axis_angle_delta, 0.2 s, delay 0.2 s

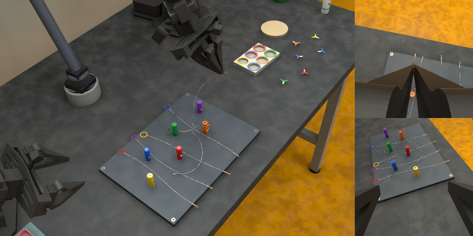R 306 -329 193, 30 76 -58, 91 -40 -6, 66. L 433 31 227, 52 -1 -85, -1 -100 0, 1. Camera 759 -598 819, -40 56 -72, 85 52 -7

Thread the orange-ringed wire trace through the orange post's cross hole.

right position: 0.0 0.0 0.0; rotation: 0.34 -0.79 -0.51 0.1
left position: 0.0 0.0 -0.1; gripper: 0.0
